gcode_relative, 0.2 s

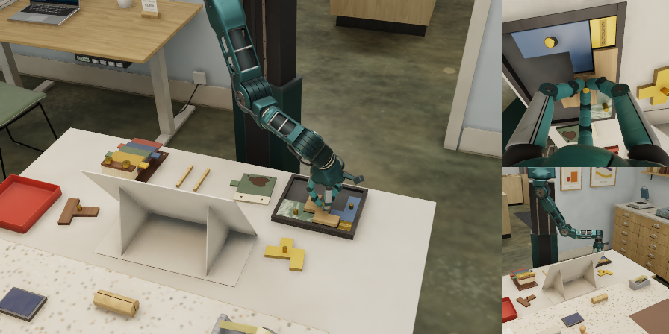R 143 441 894, 4 0 -100, 96 -29 4, 6, tips 0 -10 151, 9 5 152, -12 7 152. Base. Camera 1158 1113 1995, -57 -54 -62, -66 75 -4

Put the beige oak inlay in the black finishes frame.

G91 G1 X0.2 Y-0.1 Z-3.3 A0.0 B0.0 C0.0 S22.3
